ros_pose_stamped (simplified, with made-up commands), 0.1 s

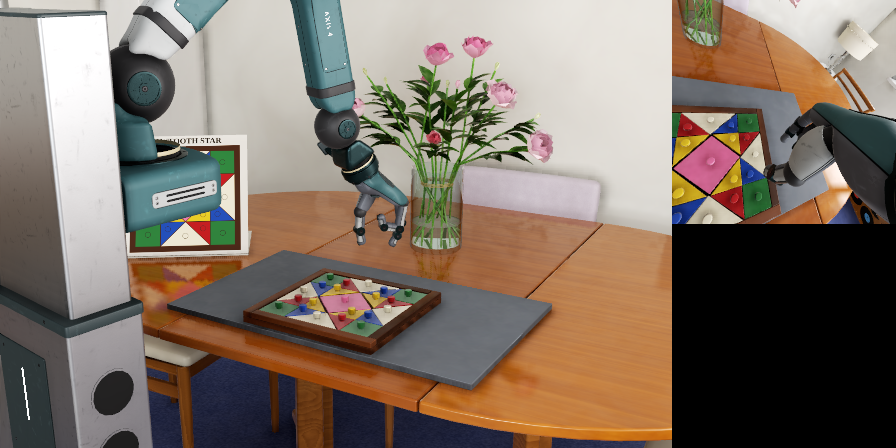R 463 -124 885, -4 18 -98, 84 -53 -14, 27, tips 15 18 124, 15 77 126, 6 43 74. Base. Camera -628 -1034 1338, 70 65 -29, 68 -73 -1
pose: {position: {x: 0.4631, y: -0.1235, z: 0.8851}, orientation: {x: -0.874, y: -0.477, z: -0.024, w: 0.091}}
gripper: {position: 0.0270}
thumb: {thumb_x: 0.0154, thumb_y: 0.0179, thumb_z: 0.1242}
index: {index_x: 0.0151, index_y: 0.0765, index_z: 0.1255}
middle: {middle_x: 0.0059, middle_y: 0.0432, middle_z: 0.0738}
base: {forward: 0.0000, left: 0.0000, turn_left: 0.000}

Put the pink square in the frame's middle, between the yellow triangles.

finished: true
